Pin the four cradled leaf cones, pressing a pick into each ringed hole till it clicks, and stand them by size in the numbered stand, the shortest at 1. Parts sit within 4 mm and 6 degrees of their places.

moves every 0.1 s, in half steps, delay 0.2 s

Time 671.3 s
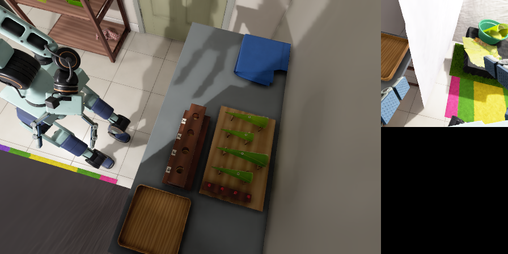C570 R406671291487560421406467491138e352569358

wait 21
R500496500
R500482500e500484500
R500466500e502466499
R500456500e498456501
R500450500e492458502
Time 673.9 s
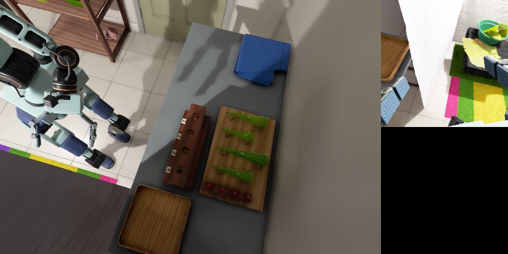C570 R406668291487560421406467491138e351568358

R500452500e494460501
R500458500e500460500
R500462500e502458499
R500462500e502458499
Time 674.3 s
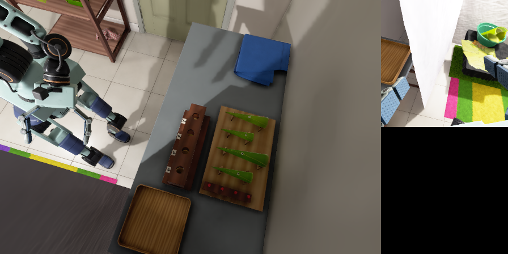C570 R406657291487560421406467491138e350558359

R500460500e502458499
R500466500e508458498
R500480500e512466498
hold
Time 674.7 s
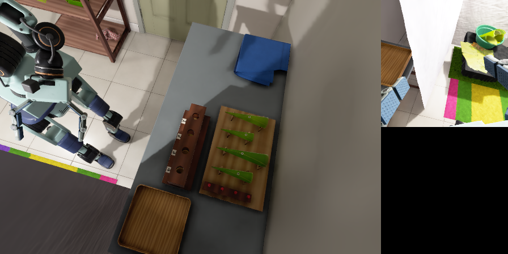C570 R406649291487560421406467491138e350549358

hold
hold
hold
hold
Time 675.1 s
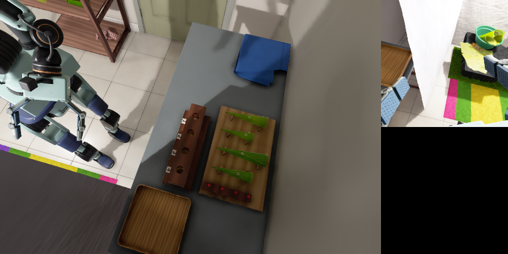C570 R406648291486560421406467491138e352545358

hold
hold
Re497500490
hold
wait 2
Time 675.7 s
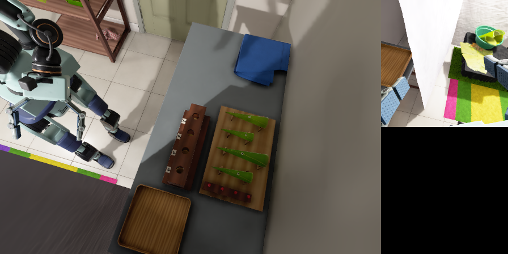C570 R406647291486560421406467491138e352545357

Re498500492
hold
hold
hold
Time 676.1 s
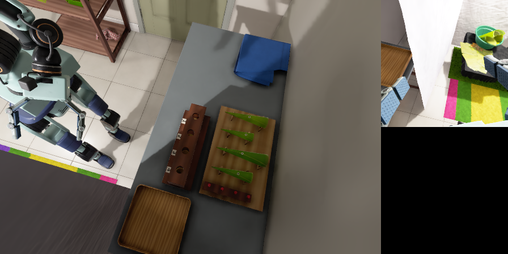C570 R406647291487560421406467491138e351545356

hold
B501502500
B503505500
B505509500
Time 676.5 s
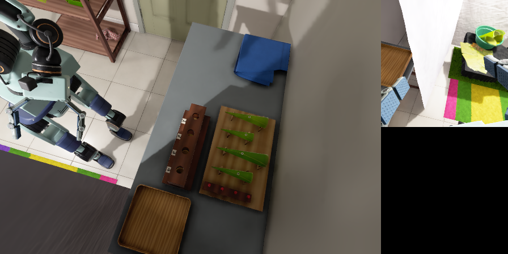C570 R406647291487560421406467491138e351545356

B507513500
B509517499
B512520499
B514524499
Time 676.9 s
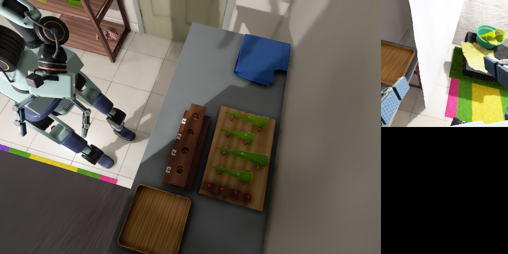C570 R410647294487560421406467491138e355545358

B515527500
B516530500
B518532499
B520534499
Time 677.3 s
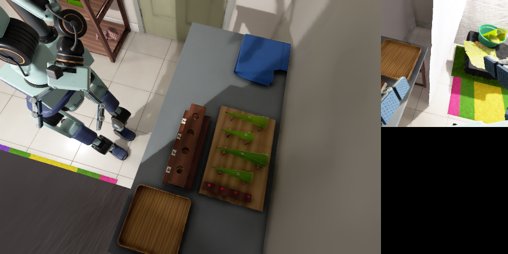C570 R420647301486560421406467491138e365545364

B520535499
B521537499
B521538499
B522538499
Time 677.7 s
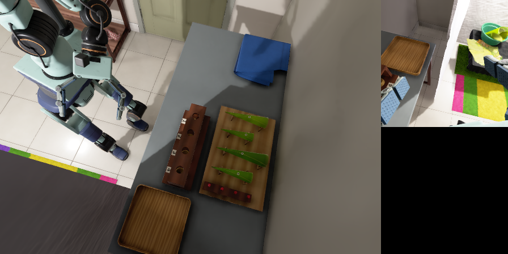C570 R437647311486560421406467491138e383545376

B522538499
B521538499
B521537499
B520535499
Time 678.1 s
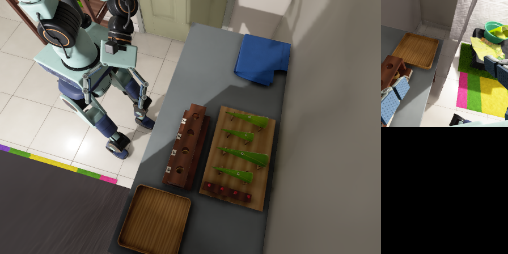C570 R451647319486560421406467492138e395545383

B519534499
B518532499
B516529499
B514525499
